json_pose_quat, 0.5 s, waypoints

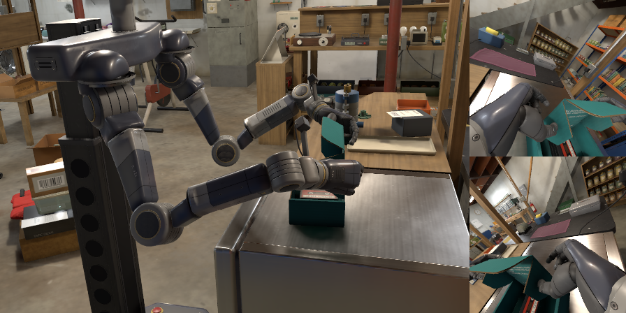R 606 -111 1001, -4 90 -42, 100 4 0, 24, tips 14 20 124, 15 73 125, 6 44 74, -10 40 66, -22 39 60. L 596 104 1001, 4 -90 -43, -100 -5 0, 24, tips 14 -20 124, 15 -75 125, 6 -44 74, -10 -40 66, -22 -39 59. Base. Camera 630 -1154 1438, -25 90 -36, 97 25 -5
{"right": {"position": [0.606, -0.111, 1.001], "rotation": [0.387, -0.584, -0.609, -0.371], "gripper": 0.024, "thumb": [0.014, 0.020, 0.124], "index": [0.015, 0.073, 0.125], "middle": [0.006, 0.044, 0.074], "ring": [-0.010, 0.040, 0.066], "little": [-0.022, 0.039, 0.060]}, "left": {"position": [0.596, 0.104, 1.001], "rotation": [0.370, 0.613, -0.581, 0.387], "gripper": 0.024, "thumb": [0.014, -0.020, 0.124], "index": [0.015, -0.075, 0.125], "middle": [0.006, -0.044, 0.074], "ring": [-0.010, -0.040, 0.066], "little": [-0.022, -0.039, 0.059]}, "base": [0.000, 0.000, 0.000]}

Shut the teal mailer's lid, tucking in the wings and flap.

{"right": {"position": [0.605, -0.091, 1.001], "rotation": [0.388, -0.583, -0.610, -0.371], "gripper": 0.020, "thumb": [0.015, 0.020, 0.124], "index": [0.015, 0.066, 0.125], "ring": [-0.010, 0.041, 0.066], "little": [-0.021, 0.039, 0.060]}, "left": {"position": [0.598, 0.080, 1.001], "rotation": [0.371, 0.612, -0.579, 0.390], "gripper": 0.017, "thumb": [0.015, -0.023, 0.124], "index": [0.015, -0.067, 0.125]}}
